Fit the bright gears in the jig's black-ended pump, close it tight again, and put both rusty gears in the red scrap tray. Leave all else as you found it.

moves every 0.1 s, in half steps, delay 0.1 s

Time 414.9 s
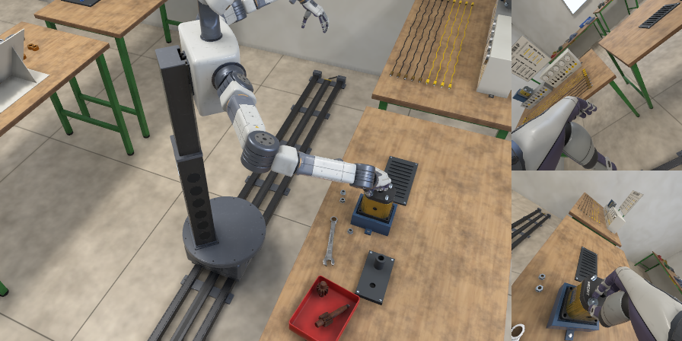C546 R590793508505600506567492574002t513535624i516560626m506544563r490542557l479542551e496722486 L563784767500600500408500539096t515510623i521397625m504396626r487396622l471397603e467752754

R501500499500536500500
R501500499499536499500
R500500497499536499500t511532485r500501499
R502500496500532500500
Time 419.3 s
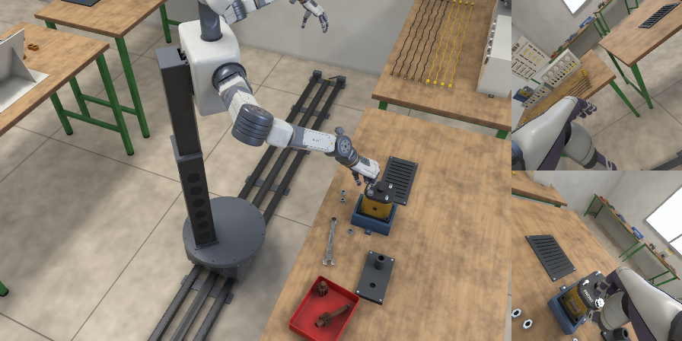C546 R584790517506600500600494497013t515527624i515567625m507543574r490540564l478539558e491700490 L563784767500600500408500539096t515510623i521397625m504396626r487396622l471397603e467752754

R451558583500512506500r500500502
R462582568500512506500
R476602544500512506500
R488612522501512504500
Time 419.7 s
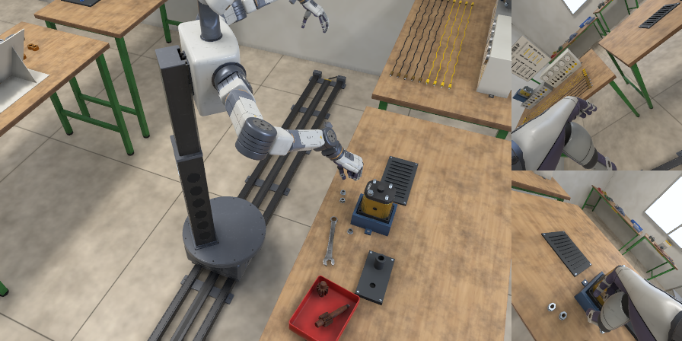C546 R575802532503600499599497489013t515527624i515567625m507543574r490540566l479539559e494711488 L563784767500600500408500539096t515510623i521397625m504396626r487396622l471397603e467752754

R495604507501510504500
R499582501501508504500
R499554501
R500532500
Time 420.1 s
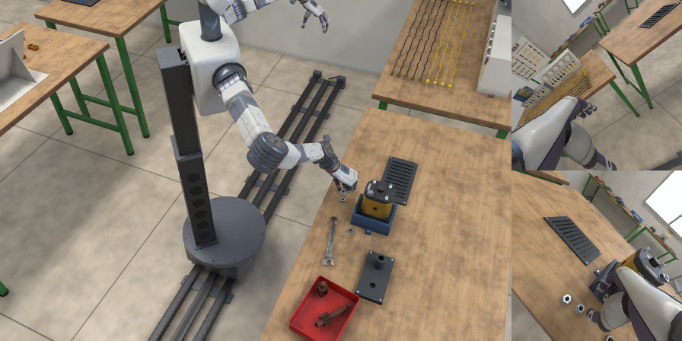C546 R574820534500600500599500484013t515527624i515567625m507543574r490540566l479539559e501725488 L563784767500600500408500539096t515510623i521397625m504396626r487396622l471397603e467752754

R500514500
R500506500500502500500
hold
R500500500500500500500
